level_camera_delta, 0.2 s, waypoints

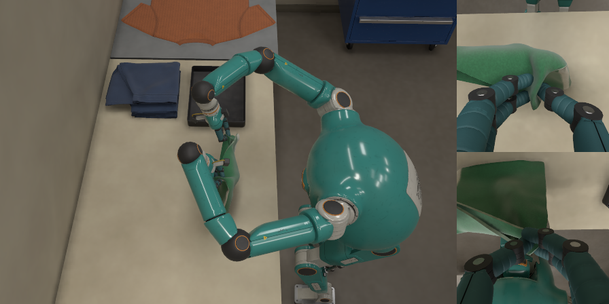R -13 1385 1061, 28 96 1, -2 -1 100, 0, tips 0 -7 144, 12 -5 143, -12 7 146. L -33 1429 917, 35 91 23, 3 23 -97, 2, tips 0 12 147, 12 -7 147, -12 -9 147. Base. Camera 1651, 0 81 58, 100 0 0

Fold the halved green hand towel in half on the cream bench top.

R500496500500500501500t500511494i500496498m500490495 L500495500500499501498t500481491i500513494m500513494
